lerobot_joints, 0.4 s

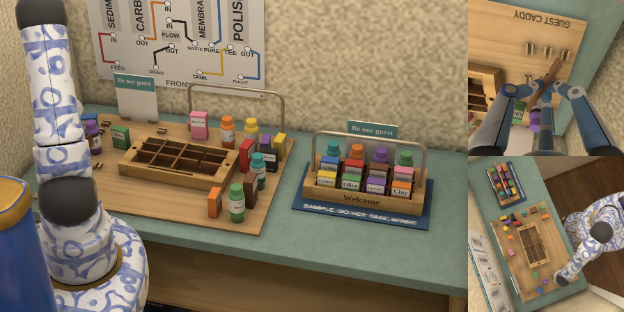R joints -26 28 4 108 -3 44 -37, 444 217 96, 0 0 -100, 36 93 0, 1, tips 0 -12 146, 5 4 145, -6 4 145. Torso joints 536. Base. Camera -830 -599 1091, 78 24 -58, 27 -96 -3
{"j1.pos": -26.0, "j2.pos": 28.2, "j3.pos": 4.4, "j4.pos": 108.2, "j5.pos": -3.0, "j6.pos": 43.6, "j7.pos": -37.0, "grip.pos": 1, "thumb_x.pos": 0.0, "thumb_y.pos": -12.0, "thumb_z.pos": 145.9, "index_x.pos": 4.6, "index_y.pos": 4.1, "index_z.pos": 145.3, "middle_x.pos": -5.7, "middle_y.pos": 4.1, "middle_z.pos": 144.5, "t1.pos": 536.3, "forward.pos": 0.0, "left.pos": 0.0, "turn_left.pos": 0.0}

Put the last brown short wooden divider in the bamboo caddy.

{"j1.pos": -24.9, "j2.pos": 26.8, "j3.pos": 0.3, "j4.pos": 109.6, "j5.pos": -0.2, "j6.pos": 43.5, "j7.pos": -27.1, "grip.pos": 14, "thumb_x.pos": 0.0, "thumb_y.pos": 9.8, "thumb_z.pos": 132.5, "index_x.pos": -20.2, "index_y.pos": -11.6, "index_z.pos": 123.7, "middle_x.pos": 18.5, "middle_y.pos": -10.4, "middle_z.pos": 124.9, "t1.pos": 536.3, "forward.pos": 0.0, "left.pos": 0.0, "turn_left.pos": 0.0}
